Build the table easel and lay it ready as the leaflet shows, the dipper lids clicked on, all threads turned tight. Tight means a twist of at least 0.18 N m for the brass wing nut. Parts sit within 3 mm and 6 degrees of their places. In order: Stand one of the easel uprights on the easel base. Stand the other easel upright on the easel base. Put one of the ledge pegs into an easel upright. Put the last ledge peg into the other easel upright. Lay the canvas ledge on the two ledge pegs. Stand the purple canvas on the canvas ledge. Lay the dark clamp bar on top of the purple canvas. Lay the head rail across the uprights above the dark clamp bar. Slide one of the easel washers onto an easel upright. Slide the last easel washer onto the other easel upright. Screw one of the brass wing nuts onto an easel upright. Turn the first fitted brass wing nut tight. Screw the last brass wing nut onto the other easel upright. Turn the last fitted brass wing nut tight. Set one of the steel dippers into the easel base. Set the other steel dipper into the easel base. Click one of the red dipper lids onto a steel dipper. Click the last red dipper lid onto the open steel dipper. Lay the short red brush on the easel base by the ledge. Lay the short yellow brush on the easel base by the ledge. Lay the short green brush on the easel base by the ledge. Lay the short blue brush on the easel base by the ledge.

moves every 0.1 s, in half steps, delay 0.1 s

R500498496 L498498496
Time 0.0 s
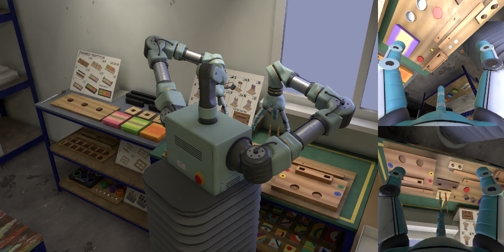C530 R582696589500600500437500578142t500418647i571541647m429541647e626654538 L525708649500600500564500423142t500582647i571459647m429459647e457629652

L493494499500498500500
L482490505500492500500
L463480515500484500500
L440474523500476500500
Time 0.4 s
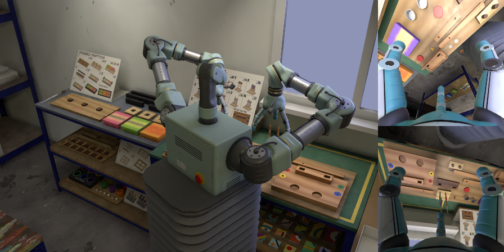C530 R582696589500600499437500578142t500418647i571541647m429541647e626654538 L523707650500600500566500425142t500582647i571459647m429459647e454630651

L414464530500466500500
L392458530501460502500
L381456522501458502500e387560467
L385460513501462502500e395568467
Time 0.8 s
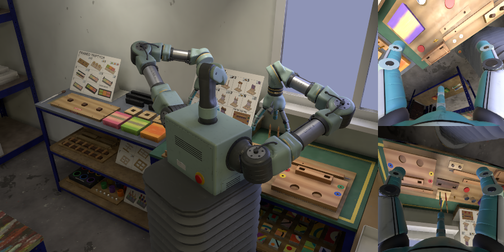C530 R581696589500600499437500578142t500418647i571541647m429541647e626654538 L507701656501600500580499440142t500582647i571459647m429459647e437636647

L391466503501468502500e407564465
L398470500501472502500e420544456
R501498497 L402472495501474502500
L415476493501478502500
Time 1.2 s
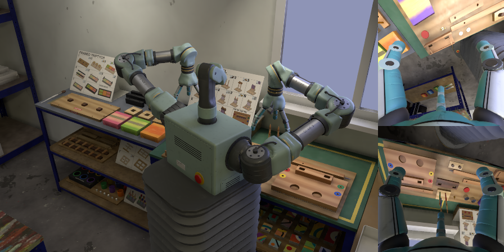C530 R582696589499600499437500578142t500418647i571541647m429541647e626654538 L490696657501600500589499455142t500582647i571459647m429459647e422646640

L432480491499482503500
L456488494499488503500
hold
L492496497
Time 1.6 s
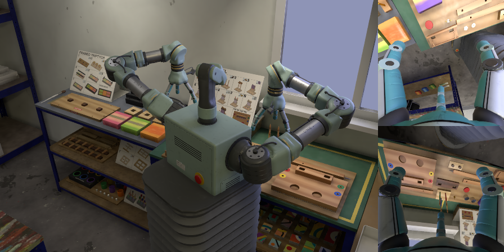C530 R581696589500600499437500578142t500418647i571541647m429541647e626654538 L481694656501600500593499462142t500582647i571459647m429459647e415645633

hold
hold
hold
hold
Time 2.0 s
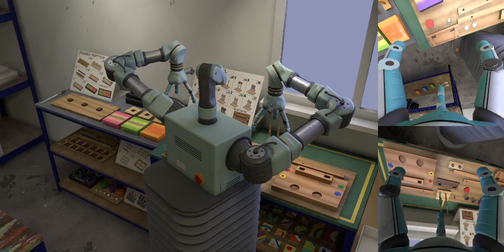C530 R582696589500600499437500578142t500418647i571541647m429541647e626654538 L481694656500600500593500462142t500582647i571459647m429459647e415645633

hold
L499496494
L499494494
hold
hold
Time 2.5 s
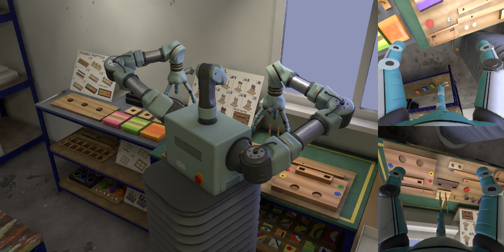C530 R582696589500600499437500578142t500418647i571541647m429541647e626654538 L481694656500600500593500462142t500582647i571459647m429459647e415644632

hold
hold
R504500498500498500500t500508500i493496500m507496500
R506502499500494500500t500512500i490494500m510494500
R512506501502488499500t500511500i491495500m509495500
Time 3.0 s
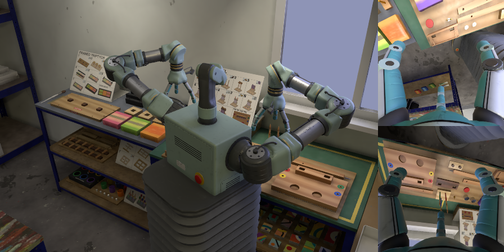C530 R582696589500600499436500577132t500426647i564537647m436537647e626654537 L481694656500600500593500462142t500582647i571459647m429459647e415644632

R518510504502484499500t500508499i491495499m509495499
R525516509501476497500t500506500i491495500m509495500
R533522512501470497500t500505500i491495500m509495500
R541530514501462497500t500506500i490494500m510494500
